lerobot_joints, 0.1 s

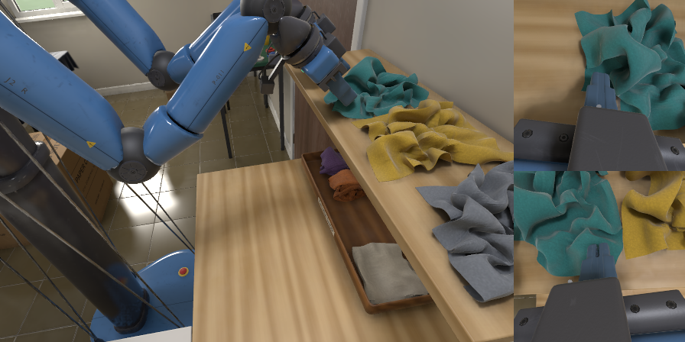R joints -10 20 113 -4 -92 4, 638 -129 420, 66 6 -75, 8 -100 0, 2. L joints -22 28 99 -7 -82 8, 681 4 420, 69 -15 -70, -21 -98 0, 0. Torso joints 837. Base. Camera 416 -601 668, 6 76 -65, 99 -14 -8
{"right_j1.pos": -10.3, "right_j2.pos": 20.4, "right_j3.pos": 113.3, "right_j4.pos": -3.5, "right_j5.pos": -91.9, "right_j6.pos": 4.0, "right_grip.pos": 2, "left_j1.pos": -21.9, "left_j2.pos": 28.1, "left_j3.pos": 98.6, "left_j4.pos": -7.1, "left_j5.pos": -81.9, "left_j6.pos": 8.0, "left_grip.pos": 0, "t1.pos": 836.9, "forward.pos": 0.0, "left.pos": 0.0, "turn_left.pos": 0.0}

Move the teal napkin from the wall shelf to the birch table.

{"right_j1.pos": -10.2, "right_j2.pos": 20.4, "right_j3.pos": 113.1, "right_j4.pos": -3.5, "right_j5.pos": -91.8, "right_j6.pos": 4.0, "right_grip.pos": 5, "left_j1.pos": -21.6, "left_j2.pos": 31.5, "left_j3.pos": 94.6, "left_j4.pos": -6.4, "left_j5.pos": -86.7, "left_j6.pos": 8.5, "left_grip.pos": 16, "t1.pos": 836.9, "forward.pos": -0.1, "left.pos": 0.0, "turn_left.pos": 0.0}
